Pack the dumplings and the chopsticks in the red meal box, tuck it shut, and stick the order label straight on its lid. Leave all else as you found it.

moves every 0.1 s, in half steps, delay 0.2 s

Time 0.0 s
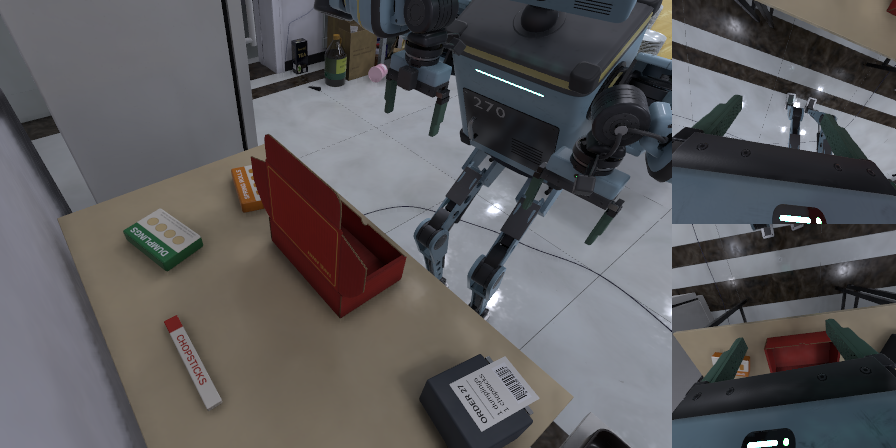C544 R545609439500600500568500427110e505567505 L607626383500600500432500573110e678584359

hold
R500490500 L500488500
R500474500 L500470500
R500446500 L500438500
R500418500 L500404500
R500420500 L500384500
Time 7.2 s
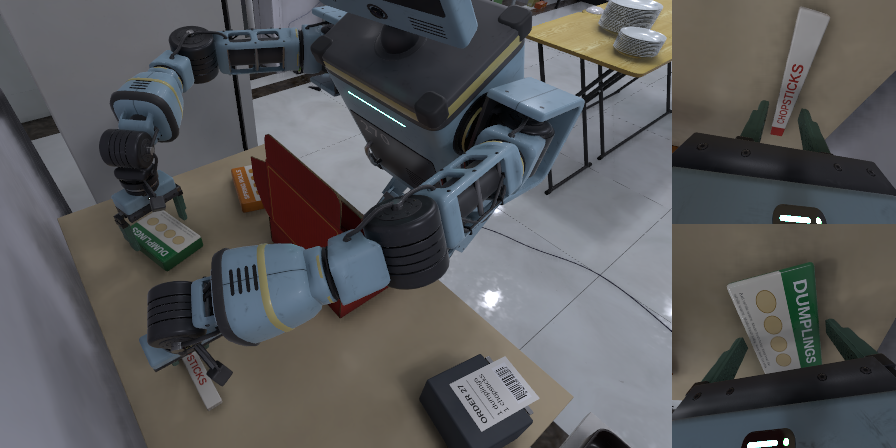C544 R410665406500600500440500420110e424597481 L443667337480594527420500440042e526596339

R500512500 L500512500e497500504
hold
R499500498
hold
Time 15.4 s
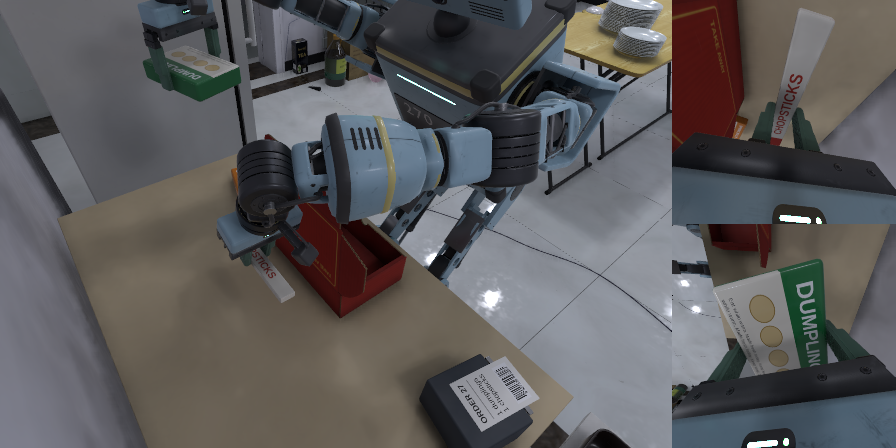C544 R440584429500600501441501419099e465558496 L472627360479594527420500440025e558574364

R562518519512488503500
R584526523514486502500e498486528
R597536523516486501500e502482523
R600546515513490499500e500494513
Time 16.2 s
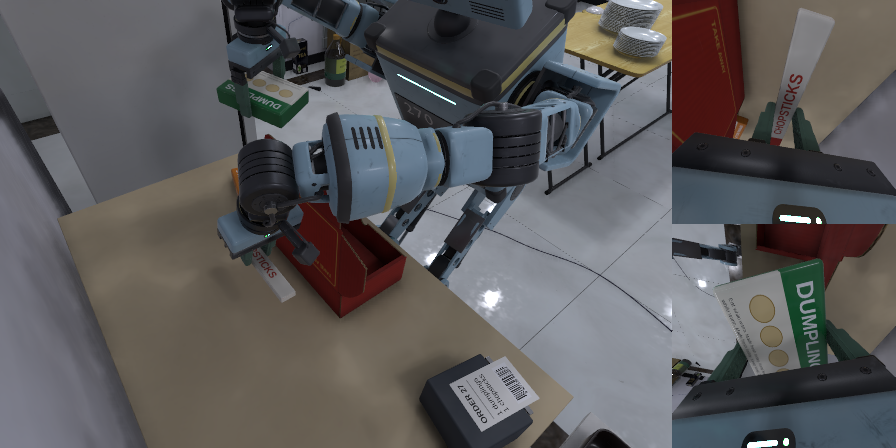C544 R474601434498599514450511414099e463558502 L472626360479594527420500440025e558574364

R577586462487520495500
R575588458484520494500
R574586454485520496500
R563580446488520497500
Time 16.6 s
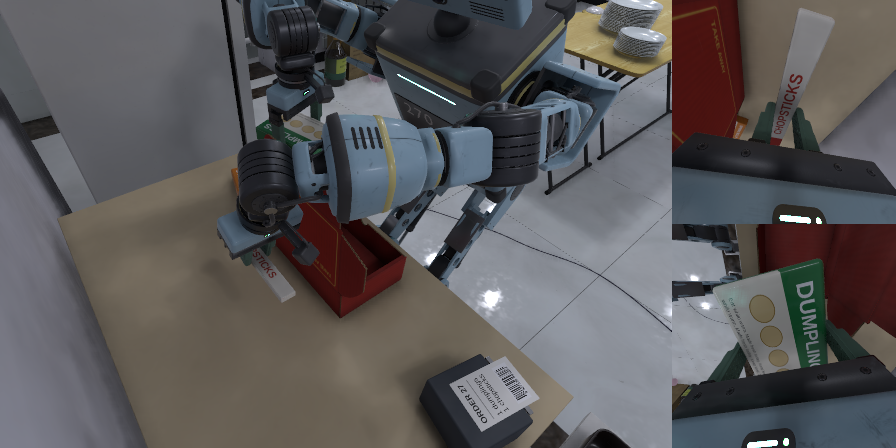C544 R491620426502600504438504421099e462565497 L472626360479594527420500440025e558574364

R553578435493520499500
R539570424496518502500
R529564416499516503500
R519552418502516504500
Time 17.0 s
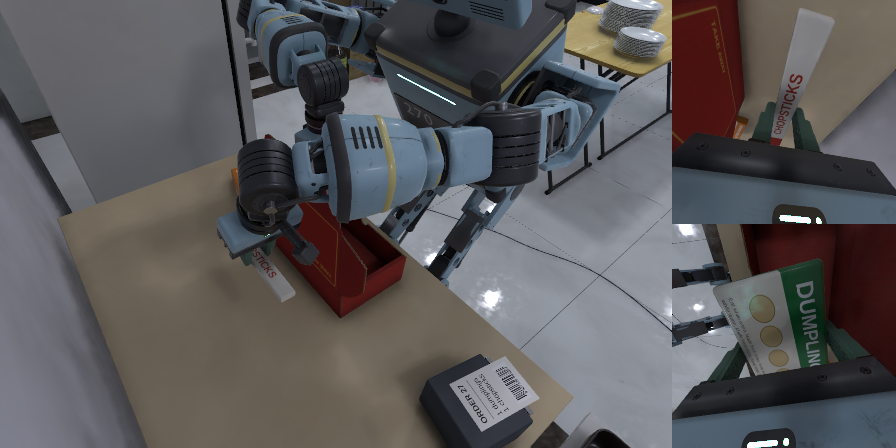C544 R503637413503600498428500431099e465572483 L472626360479594527420500440025e558574364

R512540430504512503500
R507526453504508503500
R502516472501506502500
R500506487
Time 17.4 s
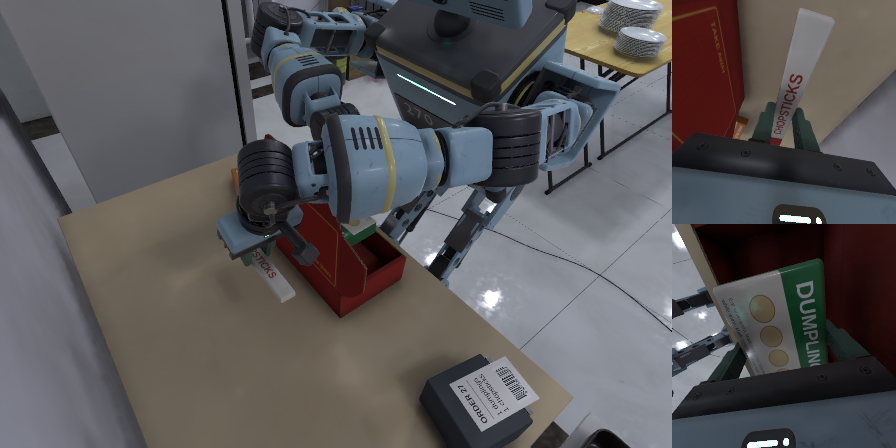C544 R506646399501600500422501438099e474578468 L472627360479594527420500440025e558574364

hold
hold
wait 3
R497496499
hold
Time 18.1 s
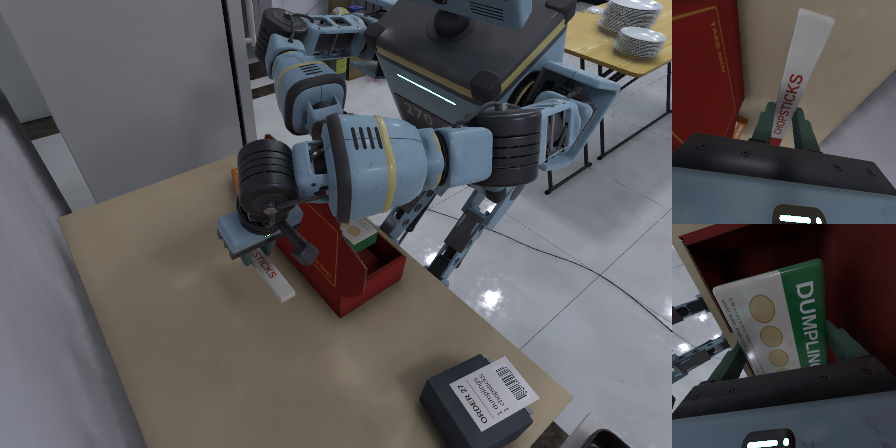C544 R506647397500600500421500439099e475579467 L472627360479594527420500440025e558574364

hold
hold
R500508500
R500522500
R500542500
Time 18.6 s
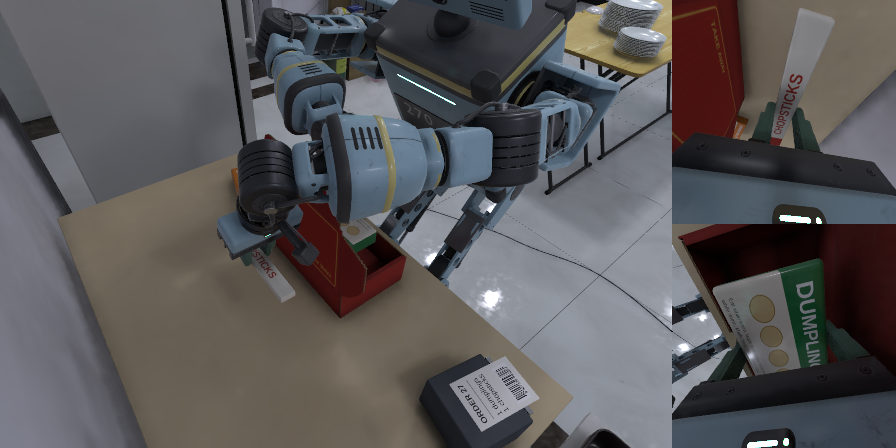C544 R506648397500600500421500439099e475579467 L472626360479594527420500440025e558574364

R500558500
R500564500
R500562500
R501552502
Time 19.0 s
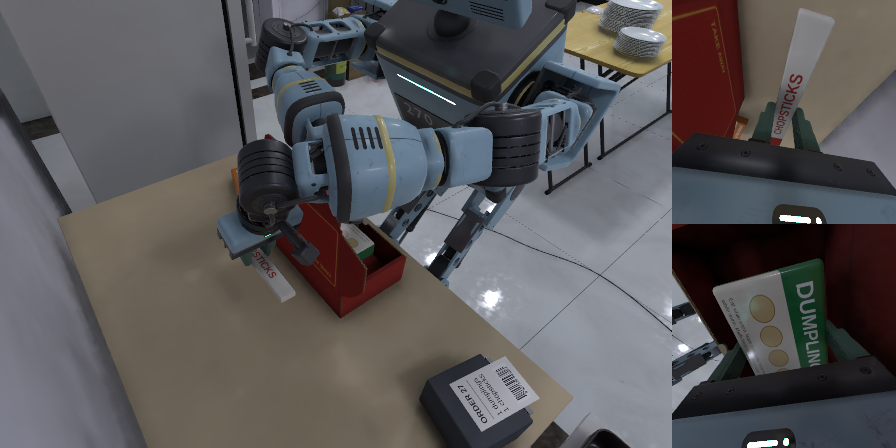C544 R506660397500600500421500439099e475586466 L472627360479594527420500440025e558574364

R503540501
R500524500
R500514500
hold
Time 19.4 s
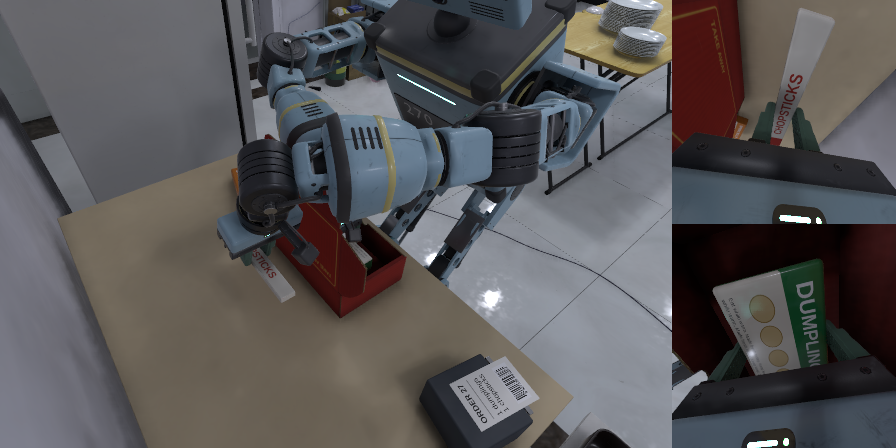C544 R506669397500600500421500439099e475591465 L472627360479594527420500440025e558574364

hold
hold
R500502500500500500509
hold
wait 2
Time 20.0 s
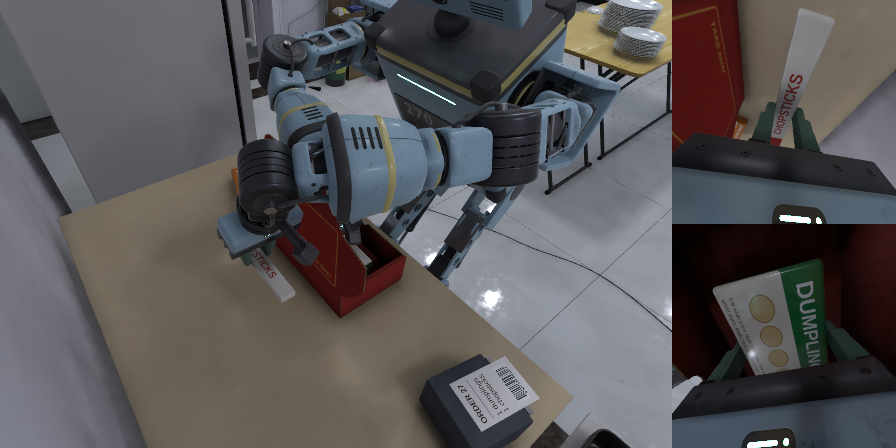C544 R506670397500600500421500439106e475592465 L472626360479594527420500440025e558574364

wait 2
R500496500 L502494499498502501500
R500488500 L504484500496506502500
R500474500 L507464501491514504500
R500458500e501470502 L512440501486524507500
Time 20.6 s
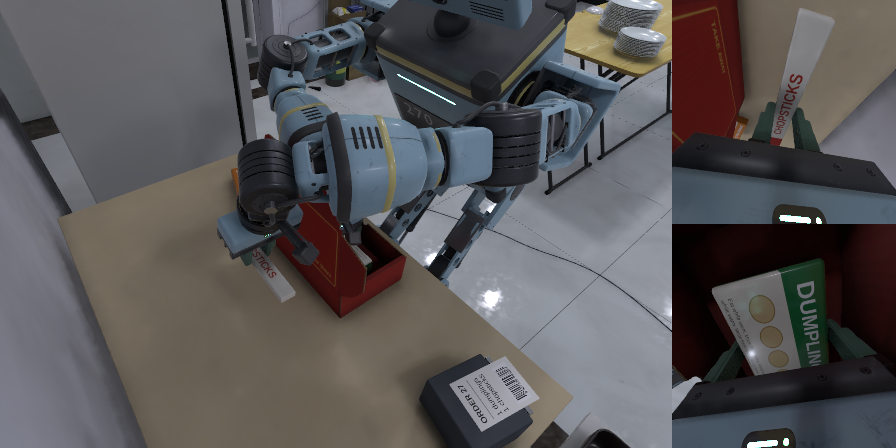C544 R506669397500600500421500439108e475591465 L472626360479594526419499441025e558573364

R501442502 L518414500481532511500
R498428505 L522394501477540513500e529438506
R494426516498498501500 L522382501473544513500
R488432535495496503500 L523380502471546514500
